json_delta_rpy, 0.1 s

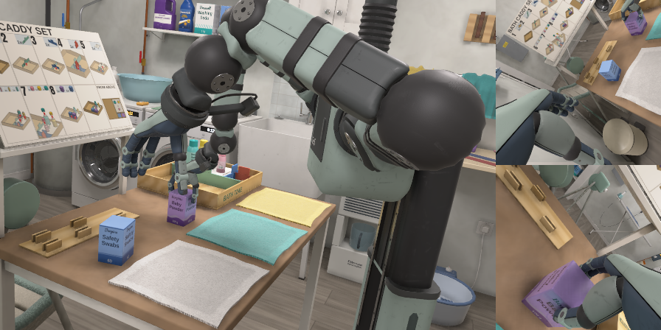R 425 -245 73, 0 -1 -100, 91 -41 0, 50, tips 12 8 105, 20 70 105, 5 70 105, -8 36 47. L 409 277 284, 0 0 -100, -76 64 0, 81, tips 13 10 103, 18 -89 104, 3 -89 105, -11 -90 102. Base. Camera 309 889 480, -4 -97 -25, -99 1 12

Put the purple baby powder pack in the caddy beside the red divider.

{"right": {"position": {"x": -0.1, "y": 0.1, "z": 2.9}, "grip": 0.44}}
